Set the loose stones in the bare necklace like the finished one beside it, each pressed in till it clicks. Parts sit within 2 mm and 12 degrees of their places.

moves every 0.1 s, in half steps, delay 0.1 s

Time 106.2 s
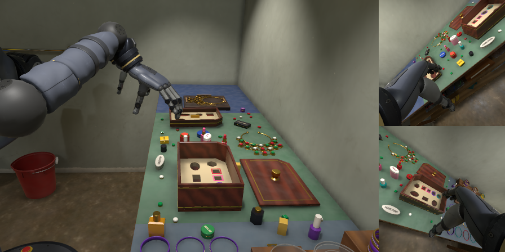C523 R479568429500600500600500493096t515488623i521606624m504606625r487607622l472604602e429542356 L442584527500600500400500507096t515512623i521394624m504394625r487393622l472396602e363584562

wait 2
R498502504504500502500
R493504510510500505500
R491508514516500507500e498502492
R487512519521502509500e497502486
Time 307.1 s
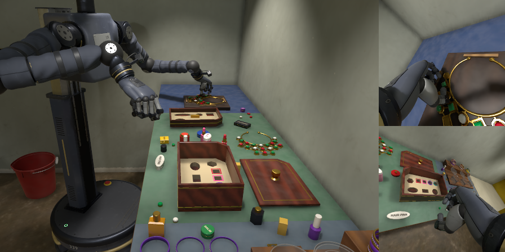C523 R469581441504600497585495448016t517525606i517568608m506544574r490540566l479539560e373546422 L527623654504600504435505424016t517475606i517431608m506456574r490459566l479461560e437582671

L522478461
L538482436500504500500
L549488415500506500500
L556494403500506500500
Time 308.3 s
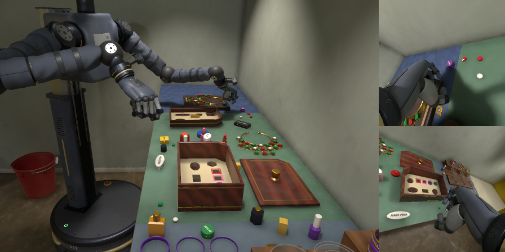C523 R469581441504600497585495448016t517525606i517568608m506544574r490540566l479539560e373546422 L559622600503600504427505432016t517475606i517431608m506456574r490459566l479461560e471586629

L547524415498504498500
L536526436498504498500
L524526459
L511520481
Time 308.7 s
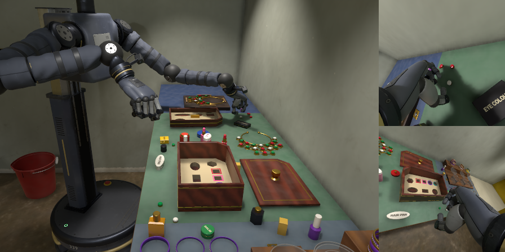C523 R469581441504600497585495448016t517525606i517568608m506544574r490540566l479539560e373546422 L568627584503600504425505434016t517475606i517431608m506456574r490459566l479461560e478580610

L504512494
hold
hold
hold
hold
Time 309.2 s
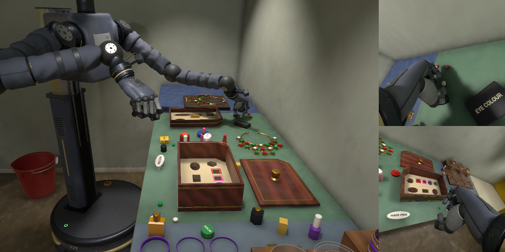C523 R469581441504600497585495448016t517525606i517568608m506544574r490540566l479539560e373546422 L569629582504600503425505434016t517475606i517431608m506456574r490459566l479461560e479579607

hold
L502514504500496500500t501496500i501505500
L504526506500494500500
L504522504i500505500
L502510502500498500500t500497500i500505500
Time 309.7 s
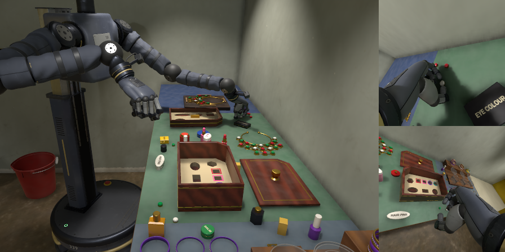C523 R469581441504600497585495448016t517525606i517568608m506544574r490540566l479539560e373546422 L570632583503600503427505432011t517472606i518436608m506456574r490459566l479461560e479579605

Li500505500
Lt500498501i500505500
Lt500497500i501505500
Lt500496500i500505500
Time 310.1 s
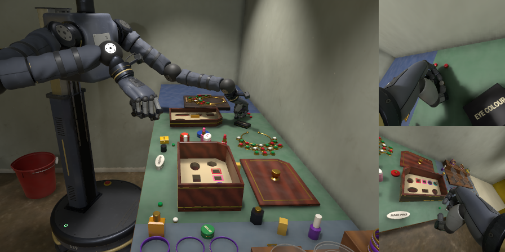C523 R469581441504600497585495448016t517525606i517568608m506544574r490540566l479539560e373546422 L570632583504600503427505432006t517469606i518441608m506457574r490459566l479461560e479578605

L500506502502500500500t501500500i500501500
Lt501499499i501502498m500500499r500500499l500500499
Lt501496498i501504497m500500497r500500497l501500497
L498496504
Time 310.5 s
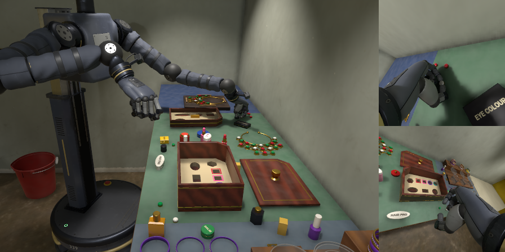C523 R469581441504600497585495448016t517525606i517568608m506544574r490540566l479539560e373546422 L570633583504600504427505432004t518468605i519443607m506457574r490459565l478461559e479578604

L496482508500498500500m500500497r500500497l501500497
L486464525500494500500i501505498m500500497r500500497l501500497
L475452547500492500500t499498499m500500497
L464450574500486500500m500500497r500500497l500500498
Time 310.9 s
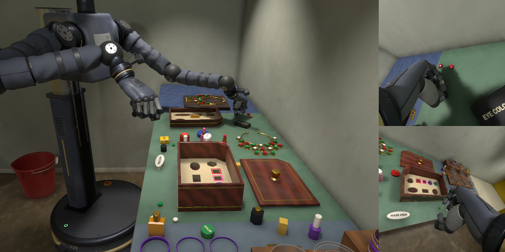C523 R470581441504600497585495448016t517525606i517568608m506544574r490540566l479539560e373546422 L568628587504600504429505430002t518466606i519442608m506456570r490460561l479461555e479580608

L454456595500482500500
L450466605500480502500m500500497r500499497l500500498e471518588
L447474609500480502500e469512588
L445480611500478502500m500500497l500499498
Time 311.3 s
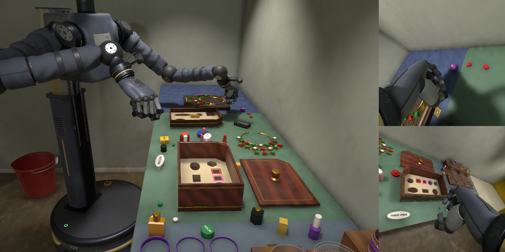C523 R469581441504600497585495448016t517525606i517568608m506544574r490540566l479539560e373546422 L558619607504600504439505421002t518466606i519442608m506456566r490459558l479460553e473584625

L445486611500478500500
L445492611500478500500m500499498r499499499l500499499
L445498611500478502500
L445504611500478502500
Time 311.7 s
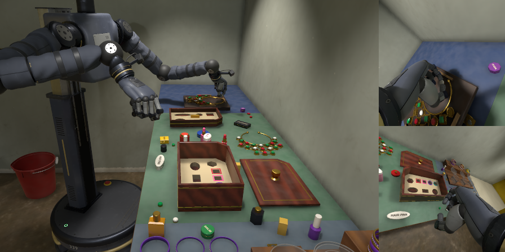C523 R469581441504600497585495448016t517525606i517568608m506544574r490540566l479539560e373546422 L546616630503600504452505412003t518466606i519442608m506456563r490458557l478459552e464587642

L447510609502480502500r500499499l500499499e450494567
L456518594502482500500e455494557
L466524572500486500500
L477528545500490500500
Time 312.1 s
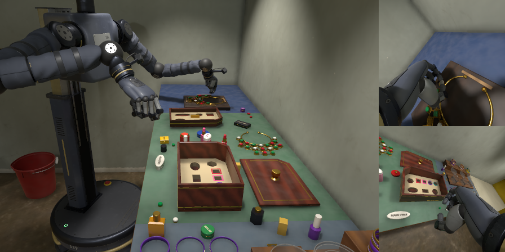C523 R469581441504600497585495448016t517525606i517568608m506544574r490540566l479539560e373546422 L536619652502600505465505407003t518466606i519442608m506455563r490457556l478458551e454586656

L488526525
L495524510
L498518502
L500512498
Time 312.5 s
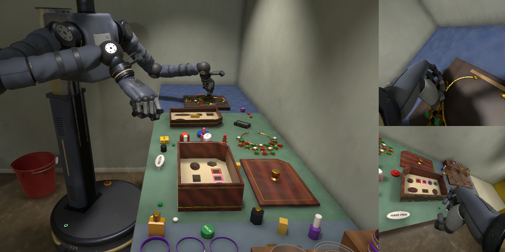C523 R469581441504600497585495448016t517525606i517568608m506544574r490540566l479539560e373546422 L534624657502600505468505405003t518466606i519442608m506455563r490457556l478458551e449587658

L500506500
L500502500
hold
hold
Lt500499499i500503498
